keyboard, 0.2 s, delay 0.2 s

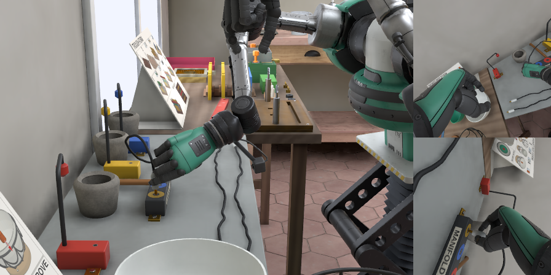R -102 421 1048, -74 58 34, -41 0 -91, 3, tips 16 34 124, 16 60 126, 7 45 65, -10 43 58, -21 41 53. L 66 124 861, 0 100 0, 99 0 11, 15, tips 15 -26 125, 15 -68 125, 6 -44 75, -10 -40 66, -21 -39 59. Base. Camera 1343, 0 30 95, 100 1 0

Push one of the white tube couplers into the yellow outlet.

R> d1 f1 x3 L> x1
